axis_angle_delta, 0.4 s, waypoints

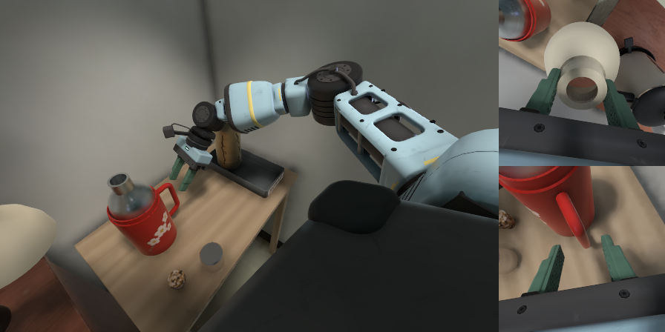R 595 -160 138, 1 66 -76, 100 0 1, 48. L 499 121 369, 0 0 -100, -54 84 1, 52. Base. Camera 177 -56 567, 53 -49 -70, -68 -73 0

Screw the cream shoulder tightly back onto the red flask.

right position: 0.1 1.9 -1.8; rotation: 0.45 -0.02 -0.89 0.4; gripper: 3.7
left position: 0.0 0.0 0.1; rotation: -0.23 0.27 -0.93 0.3; gripper: 3.9
base: 0.0 0.0 0.0
